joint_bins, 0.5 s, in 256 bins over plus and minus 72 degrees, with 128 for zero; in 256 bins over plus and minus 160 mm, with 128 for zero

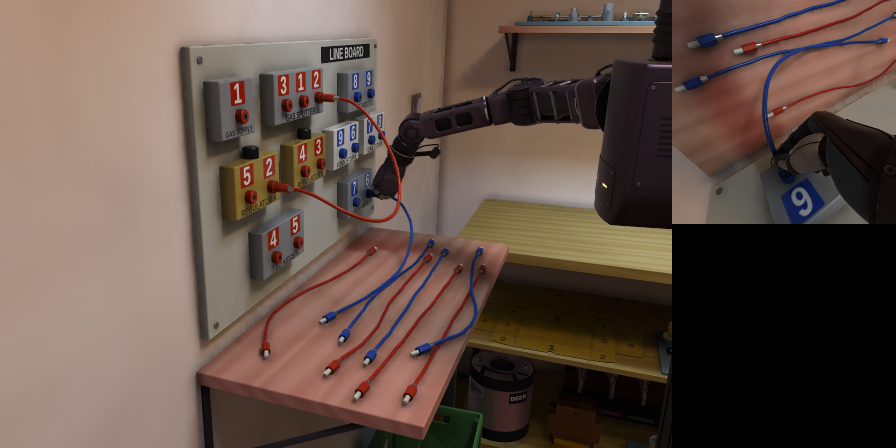R joints 74 69 -91 63 84 -48 -102, 519 -552 145, 42 -70 -58, 15 69 -71, 0, tips 15 36 105, 15 43 106, 5 38 53, -8 36 47, -19 35 43. Torso joints 822. Base. Camera 298 962 547, 21 -93 -30, -98 -22 0

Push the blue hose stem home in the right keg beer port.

127 138 127 146 121 129 138 1 128 128 128 128 128 128 128 128 128 128 128 128 128 128 128 128 128 128 128
